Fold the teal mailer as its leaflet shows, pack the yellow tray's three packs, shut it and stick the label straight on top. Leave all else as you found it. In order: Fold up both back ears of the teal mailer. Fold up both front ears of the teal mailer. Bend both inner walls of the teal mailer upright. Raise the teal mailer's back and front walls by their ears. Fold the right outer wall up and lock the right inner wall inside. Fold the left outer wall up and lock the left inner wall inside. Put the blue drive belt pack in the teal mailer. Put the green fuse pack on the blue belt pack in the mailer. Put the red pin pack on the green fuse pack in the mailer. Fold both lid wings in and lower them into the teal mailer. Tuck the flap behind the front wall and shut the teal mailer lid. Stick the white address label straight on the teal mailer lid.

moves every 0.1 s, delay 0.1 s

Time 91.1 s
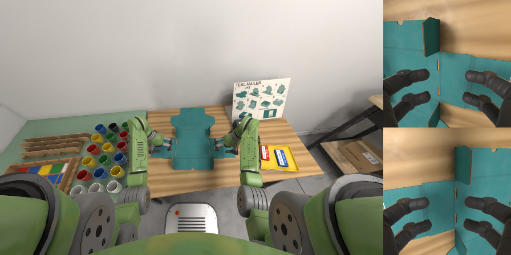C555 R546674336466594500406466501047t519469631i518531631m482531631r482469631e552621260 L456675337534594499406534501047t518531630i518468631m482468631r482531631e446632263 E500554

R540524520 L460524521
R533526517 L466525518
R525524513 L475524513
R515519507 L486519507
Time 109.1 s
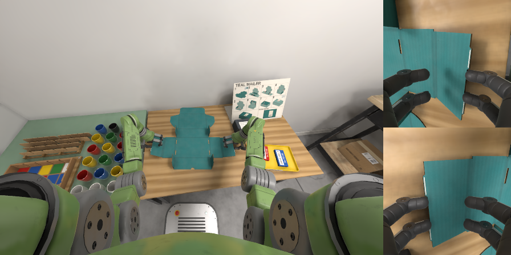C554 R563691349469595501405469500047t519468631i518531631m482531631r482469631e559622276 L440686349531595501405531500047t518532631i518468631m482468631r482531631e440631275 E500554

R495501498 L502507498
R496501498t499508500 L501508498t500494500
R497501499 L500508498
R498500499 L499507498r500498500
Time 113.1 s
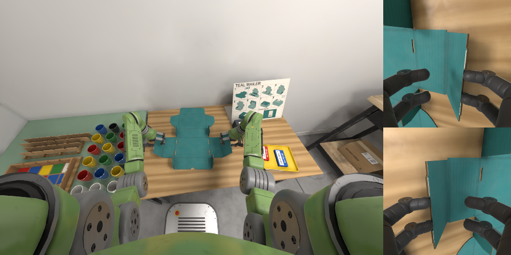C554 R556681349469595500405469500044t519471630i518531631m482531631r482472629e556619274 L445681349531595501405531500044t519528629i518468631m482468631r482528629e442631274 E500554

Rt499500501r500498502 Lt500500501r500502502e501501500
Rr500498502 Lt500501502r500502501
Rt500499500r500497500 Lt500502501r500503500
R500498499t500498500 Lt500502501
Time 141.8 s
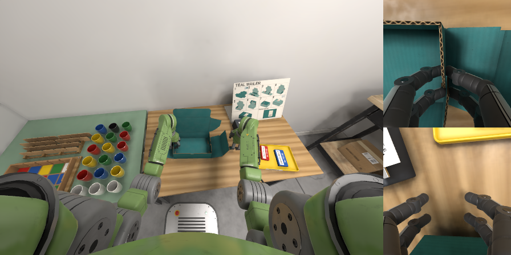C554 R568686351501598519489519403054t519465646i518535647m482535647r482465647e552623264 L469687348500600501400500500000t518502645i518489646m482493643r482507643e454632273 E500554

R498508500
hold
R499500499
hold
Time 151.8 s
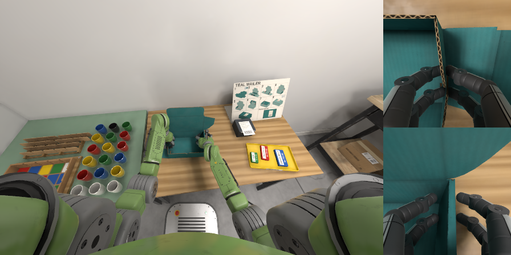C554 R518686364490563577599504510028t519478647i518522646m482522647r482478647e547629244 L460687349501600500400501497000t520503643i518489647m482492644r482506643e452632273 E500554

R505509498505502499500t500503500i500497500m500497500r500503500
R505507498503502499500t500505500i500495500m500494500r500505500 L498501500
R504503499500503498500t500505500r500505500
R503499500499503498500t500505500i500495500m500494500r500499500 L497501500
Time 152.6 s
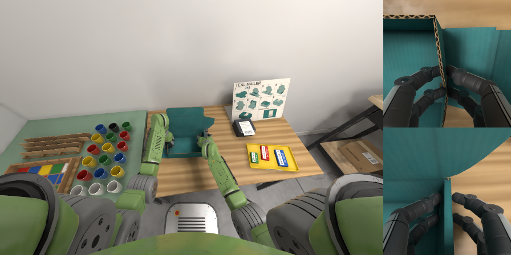C554 R519686363497567574600500505013t519485647i518514647m482513647r482480647e547628245 L459686348501600500400501497000t520503643i518489647m482492644r482506643e452632272 E500554

Rt500500499i500495500m500499499
Ri500495500
Rt500509497i500491496m500489496r500511496
Rt500522490i500475485m500472485r500529487
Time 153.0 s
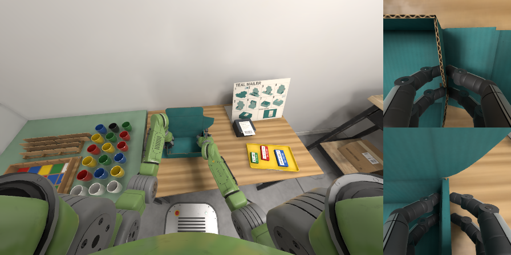C554 R520686363497567574600500505011t518484647i518510647m482511647r482480647e547628245 L459686348501600500400501497000t520503643i518489647m482492644r482506643e452632272 E500554

Rt500532482i500462472m500460472r500542475
Rt500532480i500462471m500460470r500538475
hold
Rt500530481r500536476
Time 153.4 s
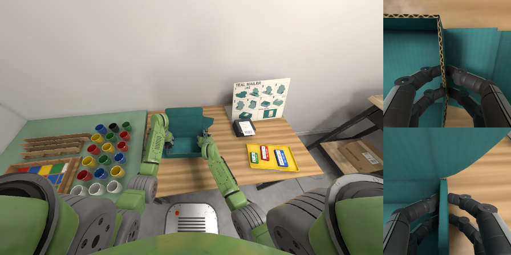C554 R520686363497567574600500505002t518488646i518506645m482507645r482488644e547628245 L459686348501600500400501497000t520503643i518489647m482492644r482506643e452632272 E500554

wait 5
R500499499
hold
hold
R500499499t500525486i500469479m500467477r500530482
R500499499502501500500t500520490i500475485m500473484r500523488
R500500498503501500500t500516493i500480489m500477488r500519491
R499501498503501500500t500514494i500483491m500480490r500515493
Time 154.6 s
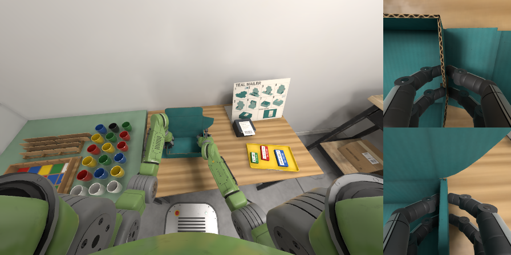C554 R520686363497566575600499504003t518488646i518507645m482507645r482488644e547628245 L459686348501600500400501497000t520503643i518489647m482492644r482506643e452632272 E500554

R500502499504501500500t500513495i500485493m500483492r500513495
R500503499505501500500t500512495i500487494m500485493r500512495 L500501499
R500504498505501500500t500511496i500489495m500487494r500511496
R500506498506501500500r500510496
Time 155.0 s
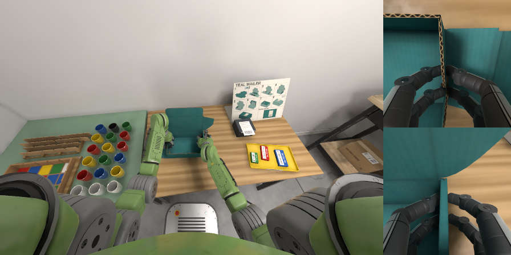C554 R519686363498563577600499504004t518487646i518507645m482507645r482487645e547629244 L459686348500600500400500497000t520503643i518489647m482492644r482506643e452632272 E500554

R501508498506501500500t500510496i500490495m500488495r500509497
R501509498506501500500i500489495
hold
Rt500509496m500488495r500508497
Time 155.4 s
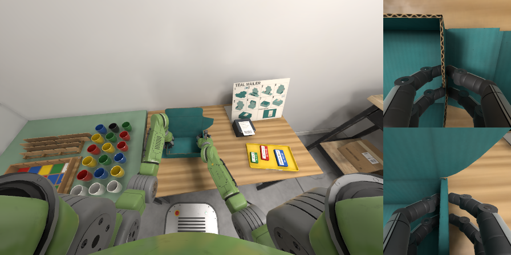C554 R519686363496562578600500505005t518487647i518508646m482508645r482487645e547629244 L459686349500600500400500497000t520503643i518489647m482492644r482506643e451632273 E500554

hold
Ri500489495
Rt500507497i500492496m500491496r500506498
Rt500502499i500497499m500497499r500502499
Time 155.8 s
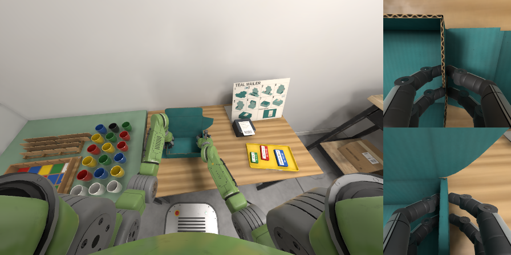C554 R518686363496563578600501504005t518487647i518508646m482508645r482488645e547629244 L459686349500600500400500497000t520503643i518489647m482492644r482506643e451632273 E500554

Rt500499500i500501500m500501500r500499500 L498501500
R503509498t500498500i500501500 L497501500
R503510498t500498500i500501500m500501500r500498500 L496501499
R503512497t500497500i500502500m500502500r500497500
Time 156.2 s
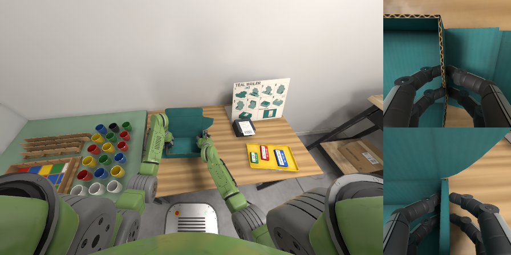C554 R518686363496562578600500505009t518486647i518510647m482510646r482486645e547629244 L458686349501600500400501497000t520503643i518489647m482492644r482506643e451632273 E500554

R504513497t500495500i500507500m500507500r500493501 L498501500
R504514497t500495500i500511500m500510500r500492501
R505515497506502498500i500509500r500494501
Ri500505500m500505501r500498501
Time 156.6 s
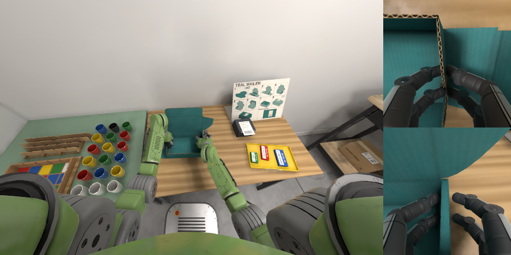C554 R518686364495562578600503504023t518480647i518519647m482519646r482479646e547629245 L458687349500600500400500497000t520503643i518489647m482492644r482506643e451632273 E500554

R505515497r500501501
hold
hold
R505513497505500495500
R504511498504500495500
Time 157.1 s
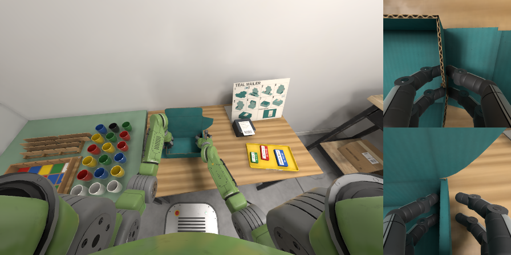C554 R518686364495562578600504504025t518480647i518521647m482521647r482480647e547629245 L458687349500600500400500497000t520503643i518489647m482492644r482506643e451632273 E500554

R504507499503501495500 L499500500
R503501499502501496500
R502495500499502498500
R501487499494502499500
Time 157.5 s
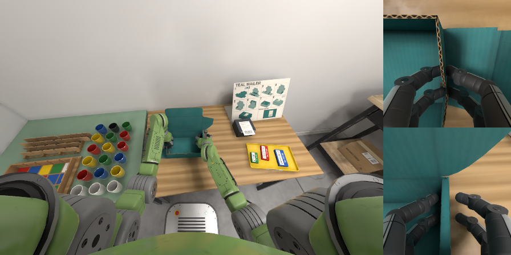C554 R518687363496565576600500505025t518480647i518521647m482521647r482480647e547629245 L458686348501600500400500497000t520503643i518489647m482492644r482506643e451632272 E500554

R501476494485502500500
R501469486477503501500e494475518 Le500501501
R500466478474507503500
R500468472475512505500
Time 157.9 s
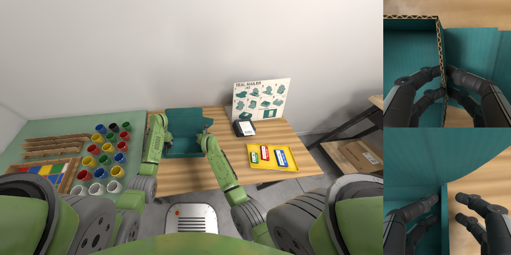C554 R519679360498579561600501502025t518480647i518521647m482521647r482480647e545623249 L458687348500600500400500497000t520503643i518489647m482492644r482506643e451632272 E500554

R501475474479519506500
R502483481483525506500
R502491490488531505500
R502497496492536504500
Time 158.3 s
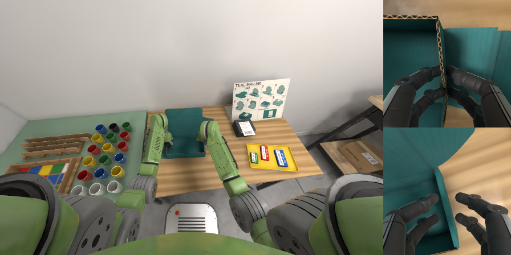C554 R520669349502594535597507476025t518480647i518521647m482521647r482480647e544616255 L458687348500600500400500497000t520503643i518489647m482492644r482506643e451633272 E500554

R502500499494538503500
R503500500494538503500
R502499500494538503500
R503499500494538503500
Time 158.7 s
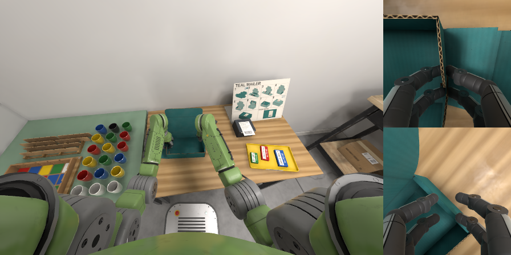C554 R521669348512597521570507429025t518480647i518521647m482521647r482480647e540614263 L458687348500600500400500497000t520503643i518489647m482492644r482506643e451633271 E500554

R503499500495537503500
R503500500495535503500
R502500500496528503500
R502499500498519502500
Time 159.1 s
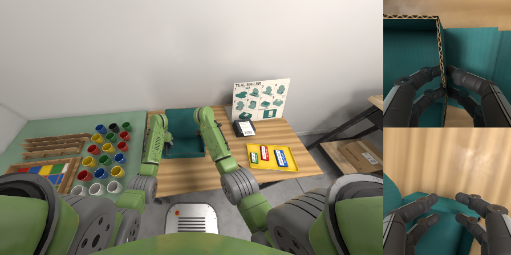C554 R522669348515599504517502401025t518480647i518521647m482521647r482480647e538612273 L458687348500600500400500497000t520503643i518489647m482492644r482506643e451633271 E500554

R502500499499510501500
hold
R500500499
hold
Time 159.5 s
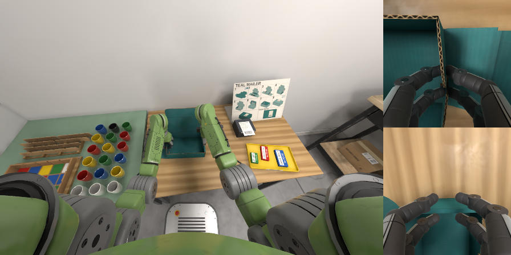C555 R523669348513599501504500400025t518480647i518521647m482521647r482480647e538612274 L458687348500600500400500497000t520503643i518489647m482492644r482506643e451633271 E500554

hold
R499504499
R498508499
R498511499
R499512499500500499500
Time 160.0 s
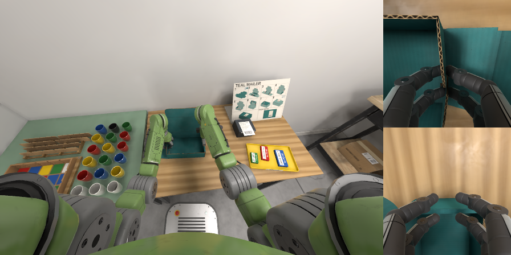C554 R522671348513599501505500400025t518480647i518521647m482521647r482480647e537613274 L458687348501600500400500497000t520503643i518489647m482492644r482506643e451633271 E500554

R500512499
R501513498r500499500
R501516498
R501517498m500498501
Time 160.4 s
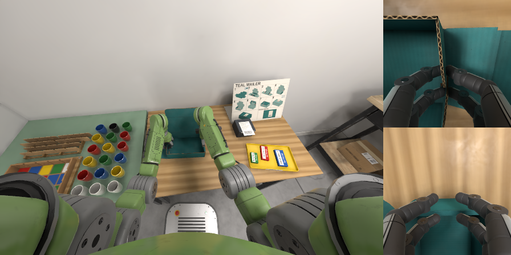C554 R522673349514599501505501400025t518480647i518521647m482522645r482480646e537614276 L458687349501600500400501497000t520503643i518489647m482492644r482506643e452633273 E500554

Rr500498502
Rm500497502
Rm500496503
Rr500497503
Rm500495503
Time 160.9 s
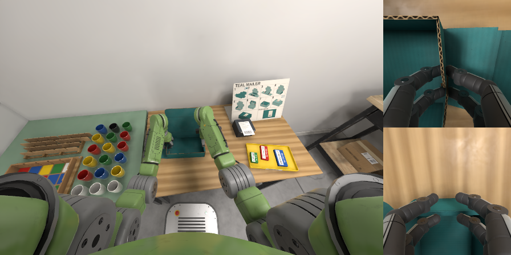C554 R521674350513599501505501400025t518480647i518521647m482523645r482481645e537614276 L458687349500600500400500497000t520503643i518489647m482492644r482506643e451633273 E500554

R501514497r500496503
R501512497
R501511497m500495502
R501510498r500496502
R501509498
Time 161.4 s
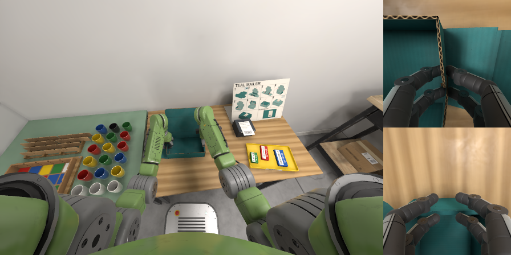C554 R521673349513599501505500400025t518480647i518521647m482521647r482480647e537614276 L458687349500600500400500497000t520503643i518489647m482492644r482506643e451633273 E500554

hold
R501510499500500499500
Rr500496501
hold
Lt500493497i500509497m500512495r500489495
Lt500498499i500503499m500504498r500496498
L501500500t500501500i500499500m500499500r500501500
Rm500497500 L503499500500499500500t500501500i500499500m500499500r500501500
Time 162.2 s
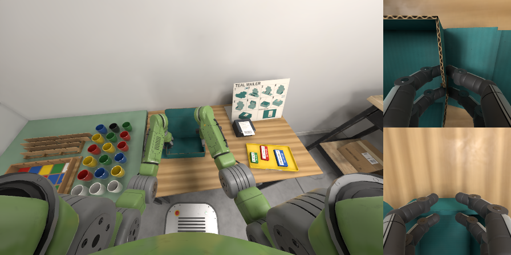C554 R522673349513599500505500400025t518480647i518521647m482520647r482480647e537614276 L458687349500600500400500497000t520503643i518488647m482492644r482506644e451633273 E500554

Rr500496501 L505497499t500502500i500498500m500498500r500502500
L505488498t500502500i500498500m500498500r500502500
L504476497t500508500i500495499m500494500r500506500
Rr500495501 L502463496500504501500t499515502i500490500m500487502r500513502
